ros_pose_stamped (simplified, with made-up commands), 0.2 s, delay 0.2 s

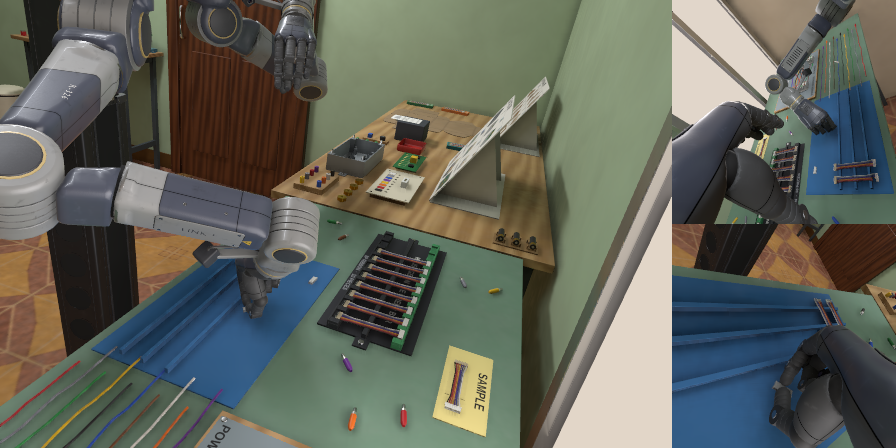R 329 -275 12, -1 2 -100, -52 85 2, 0, tips 18 36 106, 19 54 108, 7 43 68, -10 41 61, -21 40 55. L 289 25 318, 5 -25 -97, -18 95 -26, 96, tips 15 12 123, 21 -106 124, 4 -106 125, -13 -107 122, -28 -104 102. Base. Camera 494 -889 490, -7 90 -44, 98 13 12
right_pose: {position: {x: 0.3287, y: -0.2752, z: 0.0121}, orientation: {x: 0.271, y: -0.963, z: -0.011, w: 0.003}}
right_gripper: {position: 0.0000}
right_thumb: {thumb_x: 0.0176, thumb_y: 0.0359, thumb_z: 0.1062}
right_index: {index_x: 0.0188, index_y: 0.0541, index_z: 0.1082}
right_middle: {middle_x: 0.0065, middle_y: 0.0435, middle_z: 0.0683}
right_ring: {ring_x: -0.0098, ring_y: 0.0408, ring_z: 0.0610}
right_little: {little_x: -0.0213, little_y: 0.0404, little_z: 0.0550}
left_pose: {position: {x: 0.2889, y: 0.0251, z: 0.3182}, orientation: {x: -0.092, y: 0.987, z: -0.128, w: 0.011}}
left_gripper: {position: 0.0960}
left_thumb: {thumb_x: 0.0151, thumb_y: 0.0120, thumb_z: 0.1231}
left_index: {index_x: 0.0211, index_y: -0.1057, index_z: 0.1242}
left_middle: {middle_x: 0.0040, middle_y: -0.1062, middle_z: 0.1253}
left_ring: {ring_x: -0.0125, ring_y: -0.1069, ring_z: 0.1215}
left_little: {little_x: -0.0281, little_y: -0.1044, little_z: 0.1022}
base: {forward: 0.0000, left: 0.0000, turn_left: 0.000}

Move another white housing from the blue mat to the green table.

right_pose: {position: {x: 0.3299, y: -0.2750, z: 0.0187}, orientation: {x: 0.269, y: -0.963, z: -0.009, w: 0.002}}
right_thumb: {thumb_x: 0.0186, thumb_y: 0.0404, thumb_z: 0.1042}
right_index: {index_x: 0.0198, index_y: 0.0496, index_z: 0.1057}
right_middle: {middle_x: 0.0065, middle_y: 0.0435, middle_z: 0.0663}
right_ring: {ring_x: -0.0098, ring_y: 0.0418, ring_z: 0.0595}
right_little: {little_x: -0.0213, little_y: 0.0404, little_z: 0.0535}
left_pose: {position: {x: 0.2891, y: 0.0251, z: 0.3181}, orientation: {x: -0.092, y: 0.987, z: -0.129, w: 0.011}}
base: {forward: -0.0001, left: 0.0000, turn_left: 0.000}
